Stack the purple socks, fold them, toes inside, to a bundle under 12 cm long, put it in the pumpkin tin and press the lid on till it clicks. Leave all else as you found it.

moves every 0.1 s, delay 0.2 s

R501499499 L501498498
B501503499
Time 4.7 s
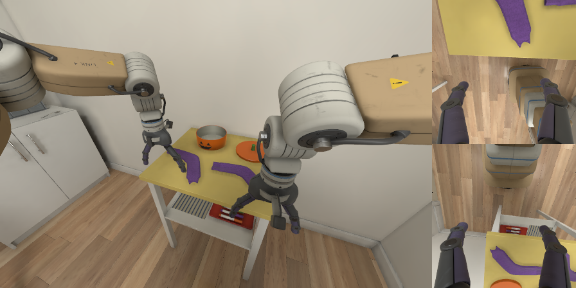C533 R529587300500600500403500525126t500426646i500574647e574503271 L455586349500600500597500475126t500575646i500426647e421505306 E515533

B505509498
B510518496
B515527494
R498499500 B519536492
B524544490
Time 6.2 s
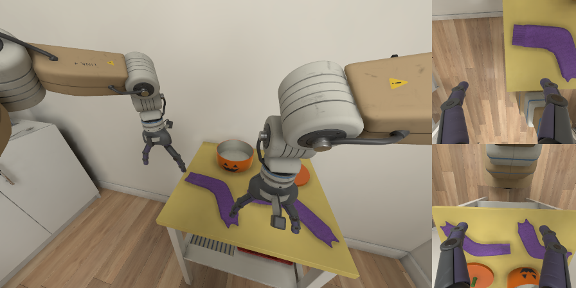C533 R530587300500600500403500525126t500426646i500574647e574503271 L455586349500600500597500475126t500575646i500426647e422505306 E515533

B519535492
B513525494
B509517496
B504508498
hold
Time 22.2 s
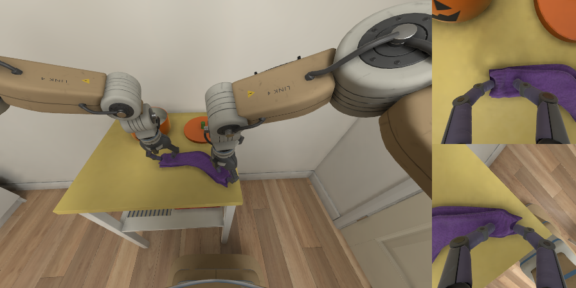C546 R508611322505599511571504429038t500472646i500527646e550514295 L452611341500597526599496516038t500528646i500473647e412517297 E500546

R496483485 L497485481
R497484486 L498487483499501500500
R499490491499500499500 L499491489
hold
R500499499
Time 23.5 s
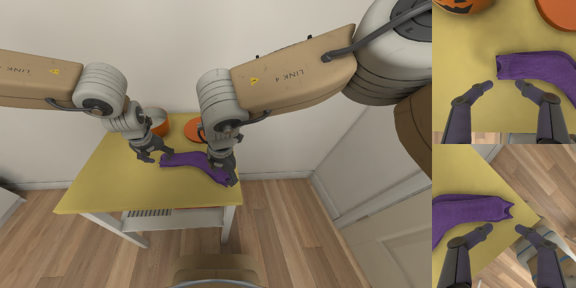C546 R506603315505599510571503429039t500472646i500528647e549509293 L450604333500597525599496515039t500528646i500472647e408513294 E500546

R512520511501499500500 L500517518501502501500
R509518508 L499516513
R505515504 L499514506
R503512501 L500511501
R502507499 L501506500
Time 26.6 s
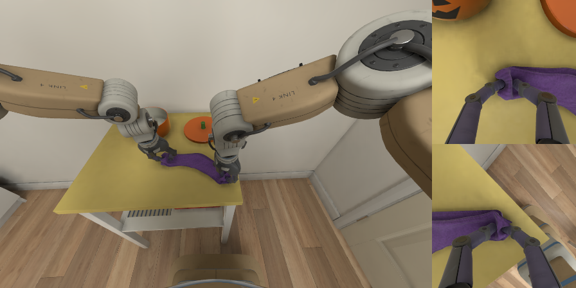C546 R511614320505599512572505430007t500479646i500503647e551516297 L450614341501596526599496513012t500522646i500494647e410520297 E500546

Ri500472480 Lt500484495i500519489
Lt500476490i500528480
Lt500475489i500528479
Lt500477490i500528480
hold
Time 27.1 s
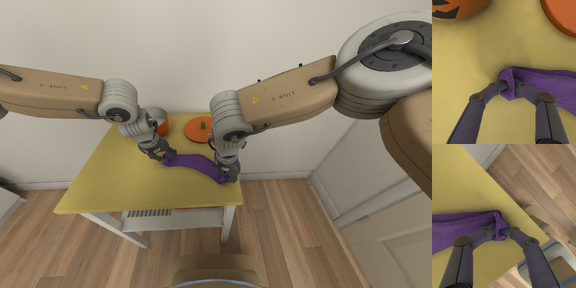C546 R510615320505599512572505430000t500483645i500499645e551516297 L450614341501596526599496513001t500519645i500501645e410520297 E500546

hold
R495490502501496500500
R489480505503492501500
R483472508505488502500
R480471510506486502500
R476475512506484503500
R474481513507483504500e494498497
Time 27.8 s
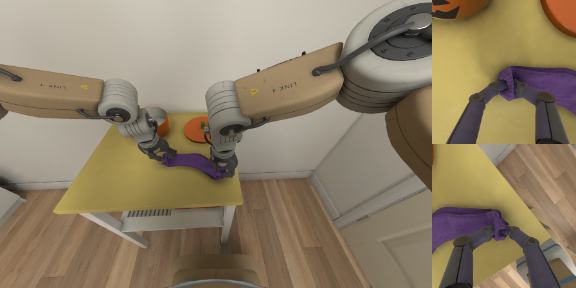C546 R506608323502599516578508438000t500483645i500499645e550512295 L450614341501596526599496513001t500519645i500501645e410520297 E500546

R474487514507483505500e497506502
R474492515507482505500e498511504
R474499514506482506500e497512504
R474505514506482506500e498518506
R475513514505483506500e499525508
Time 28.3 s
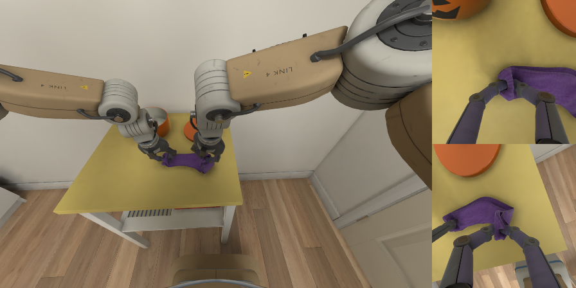C546 R492599330489596526592520466000t500483645i500499645e547511293 L450615341500596526599496513001t500519645i500501645e410520297 E500546

R477521513505485506500
R480521511504487506500
R485517509503489505500
R492510504502493504500
R498503501
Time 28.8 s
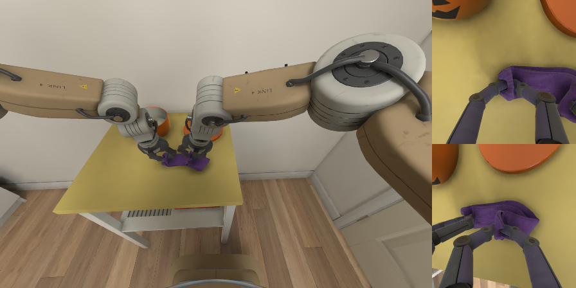C546 R478608338470591527595531498000t500483645i500499644e544523296 L450614341501596526599496513001t500519645i500501645e410520297 E500546

hold
hold
R501497498i500473481
R501495498t500515494i500484489
R501493499t500503499i500506499
R502491499t500495501i500522502
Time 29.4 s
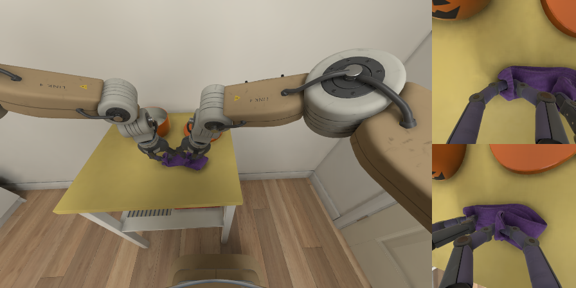C546 R476609339467590527594534502000t500483645i500499644e545524297 L450614341501596526599496513001t500519645i500501645e410520297 E500546

R503485498t500493501i500524502
R506480497t500492501i500520502 L501499498
R513478495t500497501i500509501 L506490498500502501500
R522479492i500502500 L512480498500504502500
R534482488e536485505 L518472499500506503500t500480492i500525483
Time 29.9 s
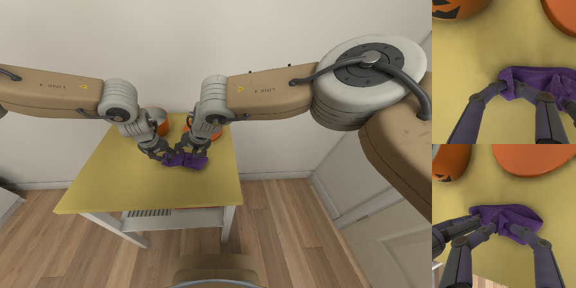C546 R477604339467590527594534502028t500477646i500521646e547520296 L450614341500596526599496513001t500519645i500501645e410520297 E500546

R543484485i500499500e544487505 L522469499501507504500t500486495i500517490
R547485483 L527473499501509505500t500490497i500512493
R546486483 L531479499501511505500
R546486483 L534486500501512505500
R547486484 L536494500502512506500e540495500
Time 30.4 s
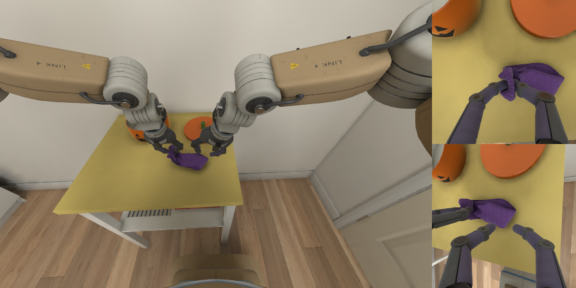C546 R497594332467590528594534503030t500477646i500523646e572510297 L461601341498596527600503499002t500519645i500500645e422511297 E500546

R546487484499500499500 L535504500502512506500
R544487484 L533512499502511505500
R536489486 L527516499502509503500
R526492490 L520515499502507502500
R514495494 L510509499502504501500
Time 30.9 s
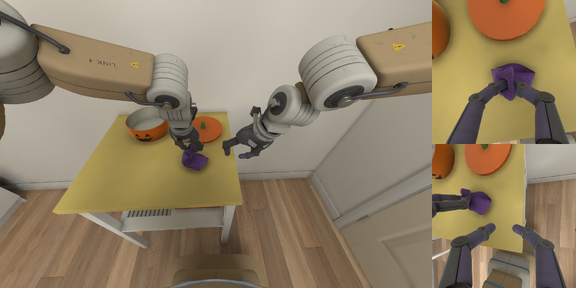C546 R518588325467590528594534502030t500477646i500523646e591505292 L477601342495595530597512480002t500519645i500500645e438511297 E500546

L503502499501502500500
hold
hold
hold
hold
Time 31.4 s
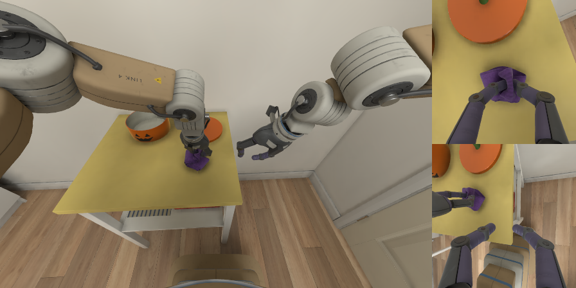C546 R526586322467590527594534502030t500477646i500523646e598505289 L483606342495594532595514473002t500519645i500500645e444514297 E500546

L498499499
R498499499
L498499499
hold
hold
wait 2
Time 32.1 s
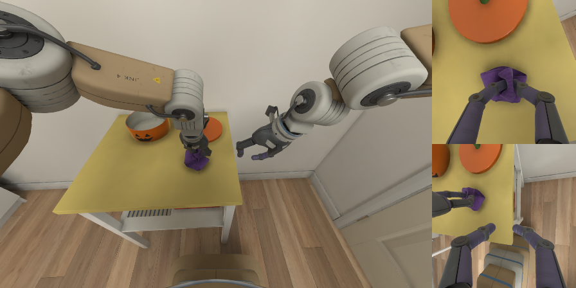C546 R525586322467590527594533502030t500477646i500523646e598505289 L482606342495594532595514473002t500519645i500500645e443514297 E500546

L500497499t500494498i500507496
L501495498t500512502i500482504
L502493498t500532502i500456504
L501492498t500536501i500450503
L500487499t500528498i500458498
L500482499500498500500t500513498i500475496
L499482499497491499500
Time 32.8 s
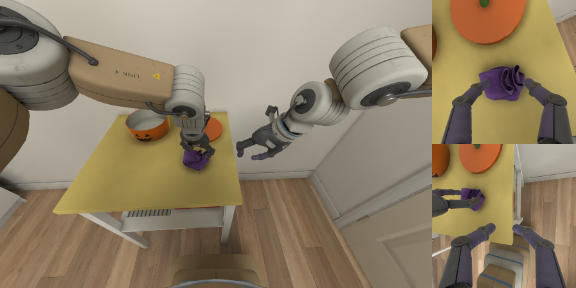C546 R525586322467590527594533502030t500477646i500523646e598505289 L483602342495594532595514473083t500554647i500454649e444512297 E500546

L499486500495484498500i500495499
L499491501492476496500
L499495501491470493500
L498497501491466491500
R499498499 L497497500492465491500e507508501
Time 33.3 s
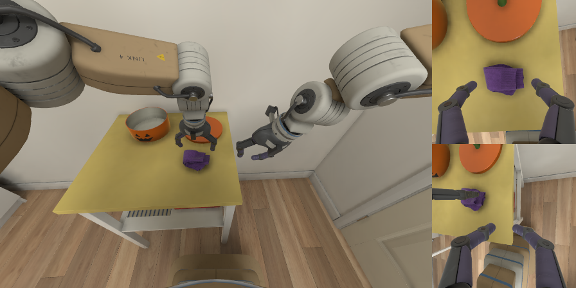C546 R525586322467590527594533502030t500477646i500523646e598505289 L483596342492598520600507506100t500558646i500442647e448512296 E500546

L497497500493465490500
L497496501494464488500e489504504
L497497500496464487500e479503506
L496497499498465487500
L497497499499466487500
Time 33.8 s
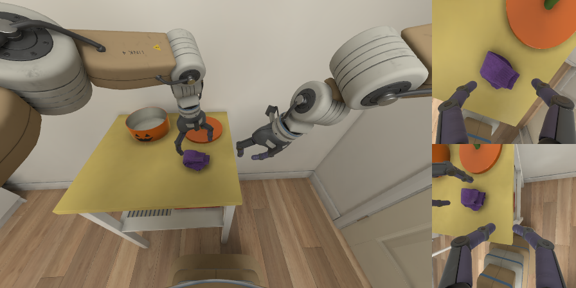C546 R525586322467590527594533502030t500477646i500523646e598505289 L483596343505600506576493565100t500558646i500442647e444515297 E500546

L497497499500468488500
L498497499502474490500
L499498499502481493500
L499498499501489496500
hold
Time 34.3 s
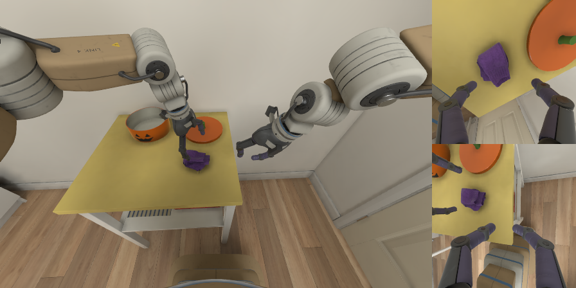C546 R525586322467590527594533502030t500477646i500523646e598505289 L483595343519597514531481593100t500558646i500442647e428519300 E500546

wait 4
L500499498
hold
hold
L499499498
hold
L499501498499500500500
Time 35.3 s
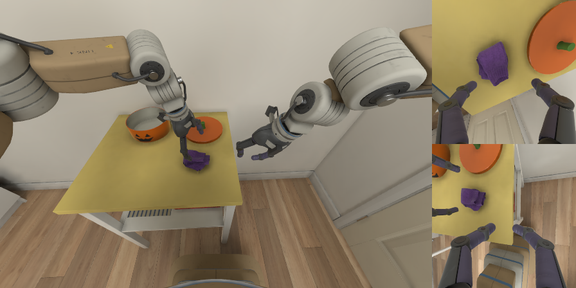C546 R525586322467590527594533502030t500477646i500523646e598505289 L483595343520597514528480594100t500558646i500442647e427519300 E500546

L498509498496501501500
L496518496493501502500
L495527495490501504500
L495532494488502504500
L496528496491502503500e526512501
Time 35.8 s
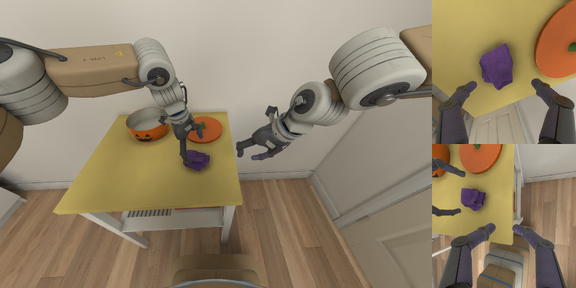C546 R525586322467590527594533502030t500477646i500523646e598505289 L481602342517598504530491595100t500558646i500442647e432523301 E500546

L497521498496501501500e514509500
L498516498
L499513498500500500500
L499508498
hold
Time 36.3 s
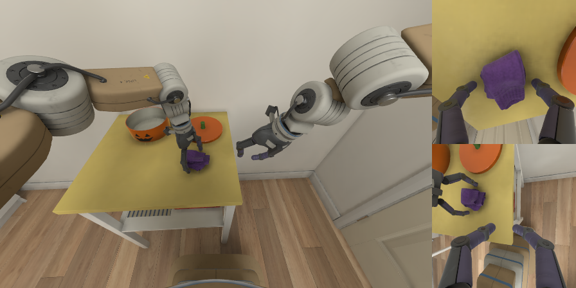C546 R525586322467590527594533502030t500477646i500523646e598505289 L480613341514599495532500595100t500558646i500442647e438527301 E500546

hold
Lt500492500i500505500
hold
Lt500494500i500506500
Li500506500
Lt500499500i500506500
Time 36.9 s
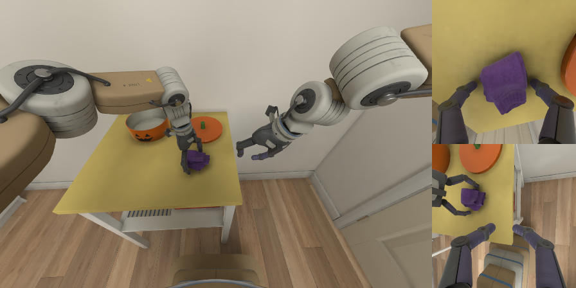C546 R525586322467590527594533502030t500477646i500523646e598505289 L480615341514599495532500595094t500554646i500444646e439529302 E500546

Lt500503500i500507500
Li500507501
Li500507501
L499500499t500502500i500507501
hold
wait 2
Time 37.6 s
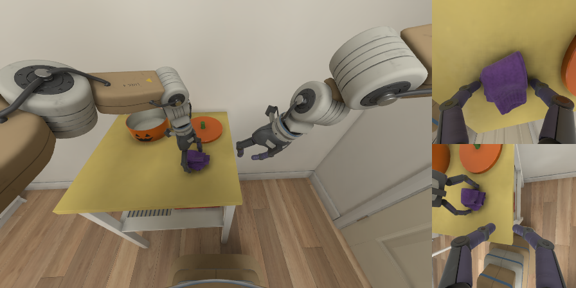C546 R525586322467590527594533502030t500477646i500523646e598505290 L480615341514599495532501595090t500556646i500450646e439529302 E500546

hold
Lt500497500i500502500
Lt500487500i500516500
Lt500477499i500531497
Lt500471497i500541492
Lt500474496i500535491
Lt500474494i500528490
Lt500478494i500521493
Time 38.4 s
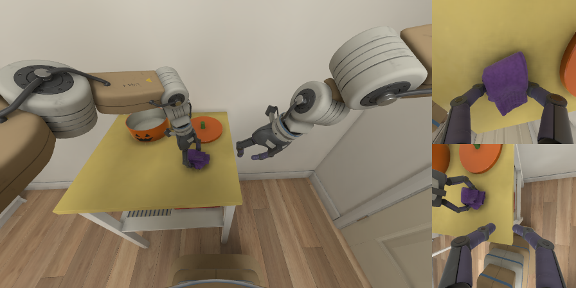C546 R525586322467590527594533502030t500477646i500523646e598505289 L480615341514599495532500595024t500527644i500486640e438529301 E500546

Lt500485496i500513497
Lt500492499i500506500
L497493499500501501500t500495500i500503501
L494484502501503502500t500494499
L492475504501505502500i500506499
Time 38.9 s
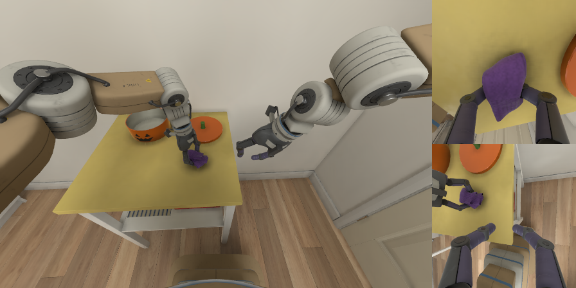C546 R525586322467590527594533502030t500477646i500523646e598505289 L480614341514599495532500595009t500518644i500492642e439528301 E500546

L490469505501506503500t500493498i500507498
L488467507502508503500t500493498i500508498
L485467509502509504500t500492498
L482471510502511505500
L480474512503513506500t500492498i500509497
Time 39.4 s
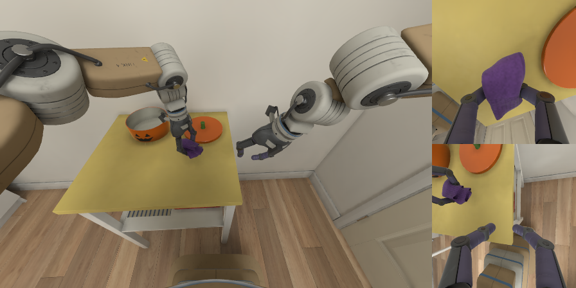C546 R525586322467590527594533502030t500477646i500523646e598505289 L474600345508600497543500590009t500517645i500491643e442519299 E500546

L477479514504514506500t500492497
L475484515505515506500t500491497i500510496
L474489516505516507500
L474492515505516507500i500510496
L474494516506516506500
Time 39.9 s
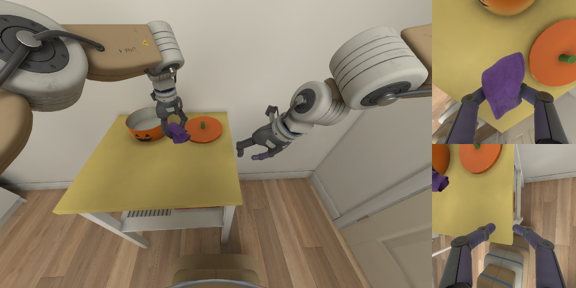C546 R525586322467590527594533502030t500477646i500523646e598505289 L462590354497600503565500576008t500516645i500491644e447514297 E500546

L473495516507516505500i500511496e488501503
L473496516507517505500e486504504
L473496516507517505500t500491497e483504504
L473496515507516504500e479504504
L473496515508516504500e474502503
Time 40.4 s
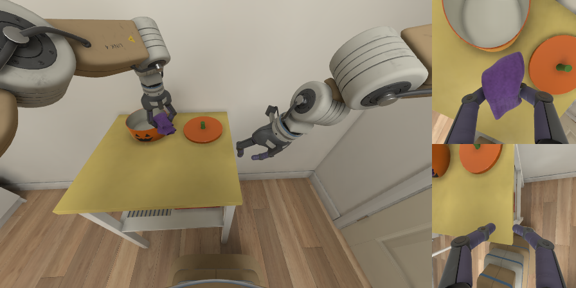C546 R525586322467590527594533502030t500477646i500523646e598505289 L448587364490598516585500553008t500516645i500492644e440513297 E500546

L473496515508516503500e473501502
L473495516508516503500t500490496i500511495e472503501
L473495516508517502500e470504500
L474496516508517502500e470504498
L475496515508515502500e473504497
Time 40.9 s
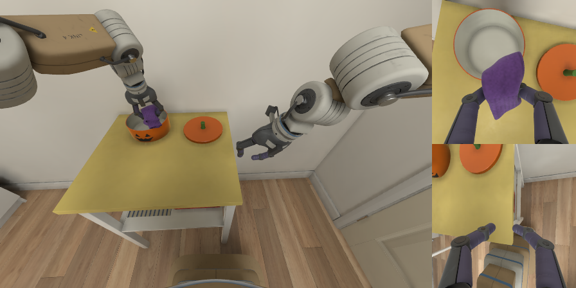C546 R525586322467590527594533502030t500477646i500523646e598505289 L434586373492594533597500525007t500515645i500492644e425513298 E500546

L477496514508514501500e475507498
L484497509506510500500
L492498503503505500500
hold
hold
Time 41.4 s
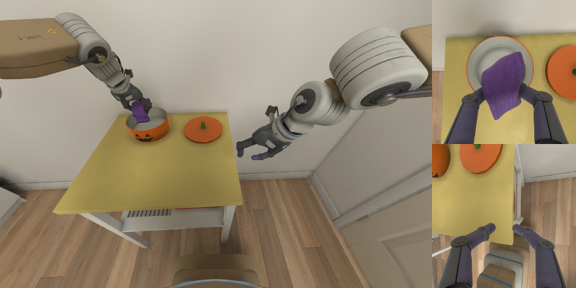C546 R526586322467590527594533502030t500477646i500523646e598505289 L425585380498590544600500504007t500515645i500492644e413514296 E500546

L500498498
hold
L500498498
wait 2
L497504505502499500500
L494512512504499500500
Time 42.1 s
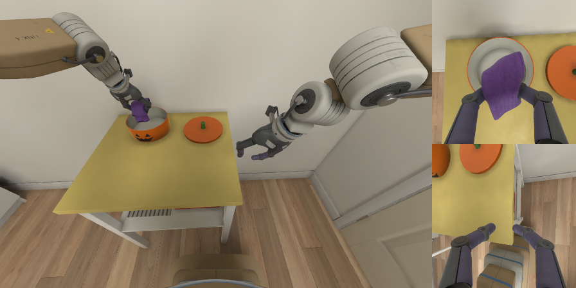C546 R525586322467590527594533502030t500477646i500523646e598505289 L425585380498590544600500504007t500515645i500492644e413514296 E500546

L494520513504499500500
L495525510504499501500t500489496i500513495
L497528507
L499529505501500500500
L500529505t500490496i500512495
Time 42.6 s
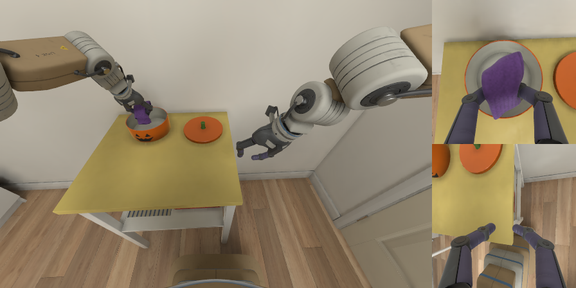C546 R525586322467591527594533502030t500477646i500523646e598505289 L422594386497588548600500506007t500515645i500492644e414523299 E500546

L500528505
L501524504
L500519503
L500510501
hold
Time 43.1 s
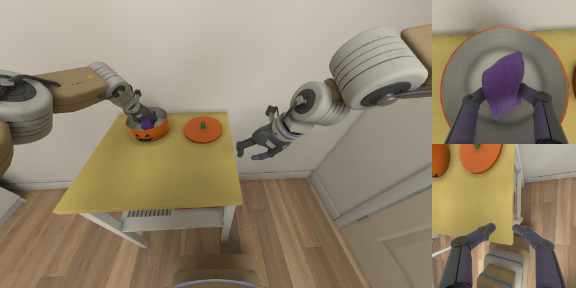C546 R525586322467591527594533502030t500477646i500523646e598505289 L422608390497588548600500506007t500515646i500492645e419533301 E500546

hold
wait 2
L500499497
L500499496
hold
hold
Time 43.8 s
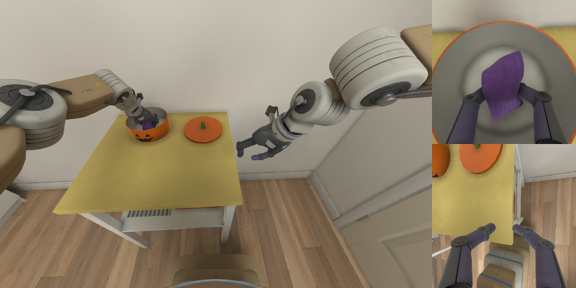C546 R525586322467590527594533502030t500477646i500523646e598505289 L422611390497587549600500506007t500515646i500492645e420536301 E500546

hold
Lt500493497i500508497
Lt500508500i500490501
Lt500525501i500470503
Lt500528501i500464502
Lt500523500i500470501
Lt500510499i500485499
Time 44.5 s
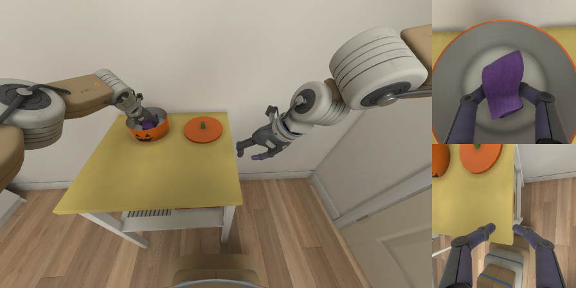C546 R525586322467590527594533502030t500477646i500523646e598505289 L422611390497587549600500506038t500531647i500476647e420535301 E500546

hold
hold
L500494495
L501486491
L500479489
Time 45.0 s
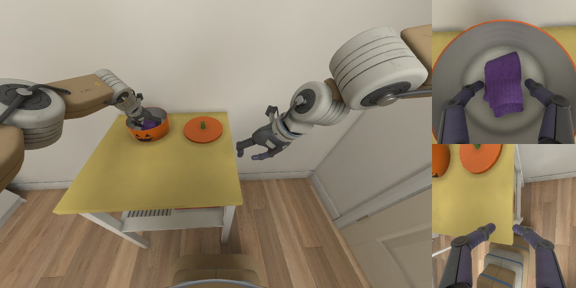C546 R525586322467590527594533502030t500477646i500523646e598505289 L422611390497587549600500506075t500546646i500455647e419535301 E500546

L500477488
L500477488
L501477488
L502473487
L505467486500501500500
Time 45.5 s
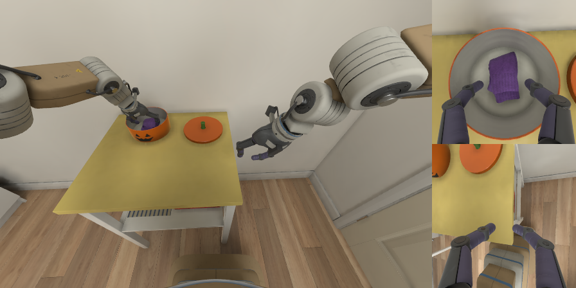C546 R525586322467590527594533502030t500477646i500523646e598505289 L422601386497587549600500506075t500546646i500454647e411524298 E500546

L516468487501503500500
L533477490502506500500
L548486494503509500500
L555493498504511500500
L557498500504512499500
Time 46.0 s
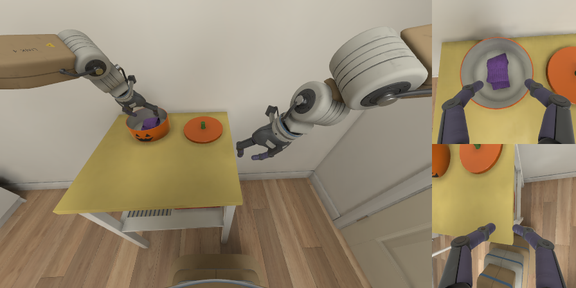C546 R526586322467591527594533502030t500477646i500523646e598505289 L432588380500586551600500500075t500546646i500454647e410515296 E500546

L557499499504512499500
L556499499505511499500
L556498499505511499500
L551499500504511499500
L542498500503509499500
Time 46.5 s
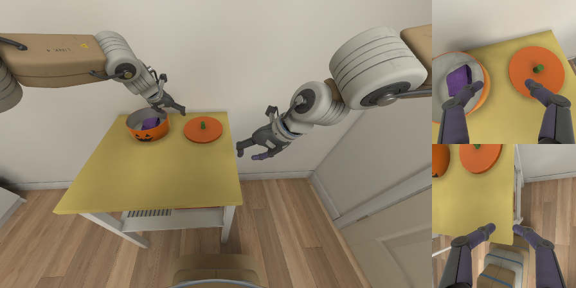C546 R525586322467591527594533502030t500477646i500523646e598505289 L461587381512582557598500480075t500546646i500454647e423516299 E500546

L529498499503506499500
L513498498
hold
hold
hold
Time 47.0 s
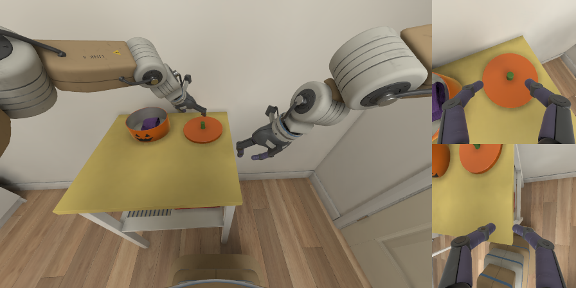C546 R525586322467590527594533502030t500477646i500523646e598505289 L478587381519579558595501469075t500546646i500454647e429517299 E500546

L499499499
L501504501t500489500i500512500
L505513504t500494500i500509500
L509523508i500503500
L513530511500500499500t500495500i500504500
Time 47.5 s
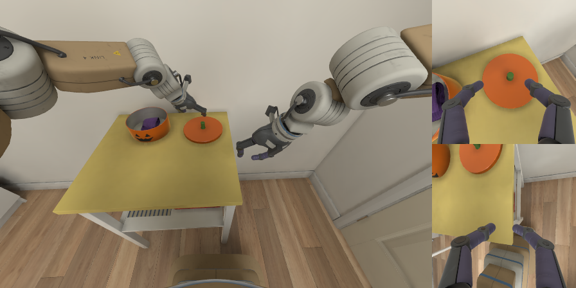C546 R525586322467590527594533502030t500477646i500523646e598505289 L478588382519579558595500469071t500544646i500456647e430518300 E500546

L513531511t500490499i500514498
L510526508t500496500i500504500
L505520505t500493499i500511498
L502516502t500502501i500496501
L501514501
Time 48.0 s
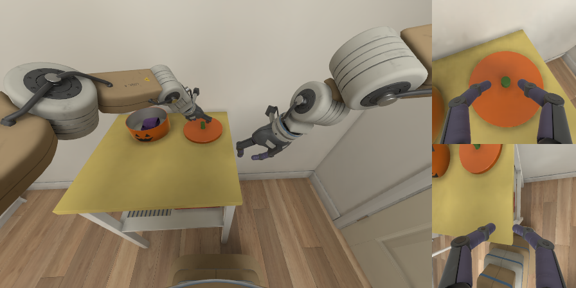C546 R525586322467590527594533502030t500477646i500523646e598505289 L484604388520579558595499469047t500533646i500470646e442533301 E500546

L500512501
L501509500t500502500
hold
L499499498
hold
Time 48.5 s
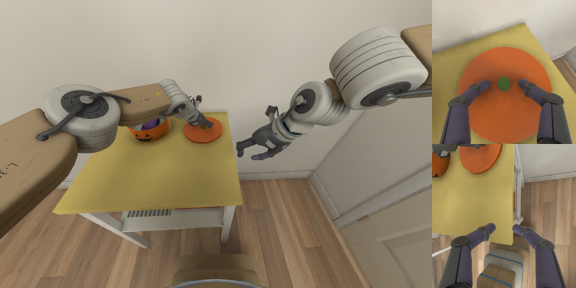C546 R525586322467590527594533502030t500477646i500523646e598505289 L485611389520579558595499469051t500534646i500467647e446538301 E500546

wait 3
L497498498
hold
hold
L499499498
hold
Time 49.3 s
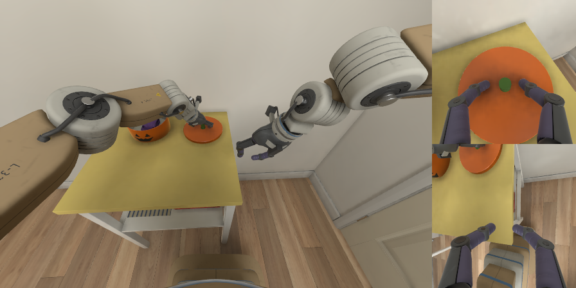C546 R525586322467590527594533502030t500477646i500523646e598505289 L484610389520579558595500469052t500535646i500467647e445538301 E500546

Lt500495500i500505500
hold
Lt500495500i500505500
Lt500495500i500505500
Lt500494500i500506500
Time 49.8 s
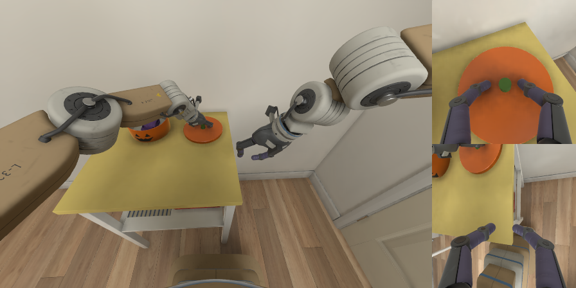C546 R525586322467590527594533502030t500477646i500523646e598505289 L484611390520579558595500469045t500531646i500469647e445538301 E500546

Lt500494500i500506500
Lt500494500i500506500
Lt500494500i500506500
Lt500494500i500506500
Lt500494500i500506500
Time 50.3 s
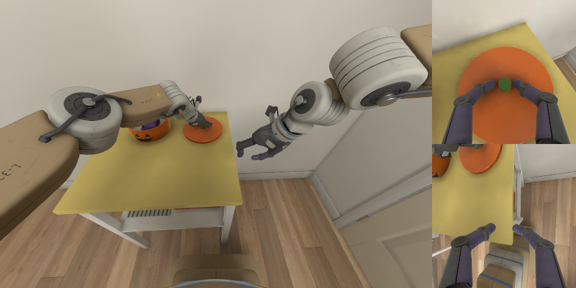C546 R525586322467590527594533502030t500477646i500523646e598505289 L484611390520579558595500469029t500523646i500477647e445538301 E500546

Lt500494500i500506500
Lt500494500i500506500
Lt500495498i500507497
Lt500487494i500520491
Lt500479489i500531483
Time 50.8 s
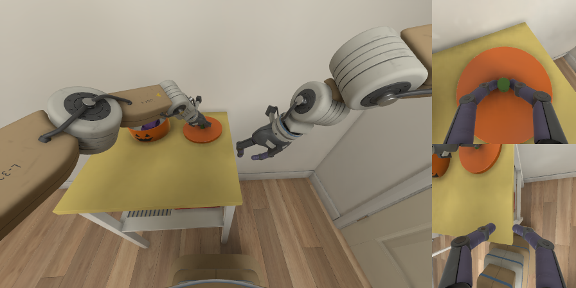C546 R525586322467590527594533502030t500477646i500523646e598505289 L484611390520579558595500469015t500515647i500484647e445538301 E500546

Lt500477488i500533481
Lt500477488i500534481
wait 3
L498496497
L496488496
L493478495500499500500
